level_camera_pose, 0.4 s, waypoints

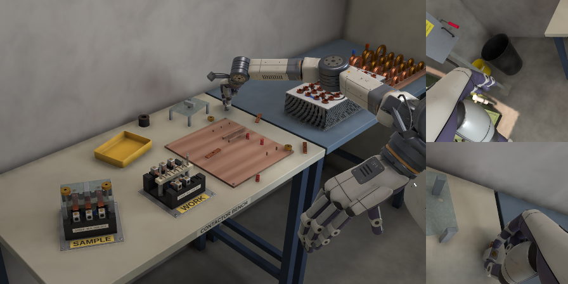R 76 886 1764, 0 100 5, -26 -5 97, 11, tips 15 28 124, 15 65 125, 7 44 73, -10 40 66, -21 39 59. L 212 514 602, 0 100 0, 99 0 17, 96, tips 15 12 123, 21 -106 124, 4 -106 125, -13 -107 122, -28 -104 102. Base. Camera 904, 2 51 86, 100 -3 0
R519722691500600505474495597011t500500500i500500500m500500500r500500500l500500500 L553629401500600500599500517096t500500500i500500500m500500500r500500500l500500500 B500500500

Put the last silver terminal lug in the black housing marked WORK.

R519722691500600505474495597008t501503500i500496499m500500499
